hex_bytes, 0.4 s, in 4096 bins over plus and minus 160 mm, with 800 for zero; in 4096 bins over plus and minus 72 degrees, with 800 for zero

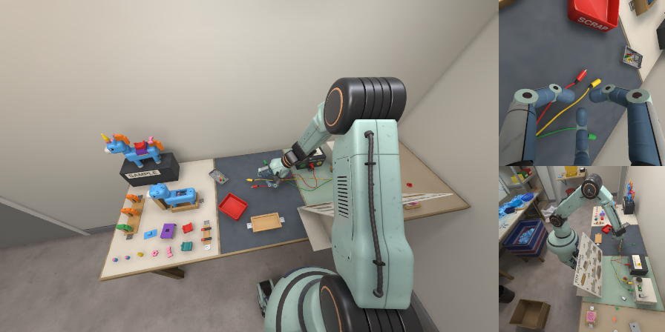R 74 680 462, -57 82 0, -45 -31 84, 25, tips 0 -20 133, 18 10 133, -18 10 133. Base. Camera 748, 0 78 62, 100 0 0

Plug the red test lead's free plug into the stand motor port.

84B7C5A318C481672BD24800800800800800800800800800800800800
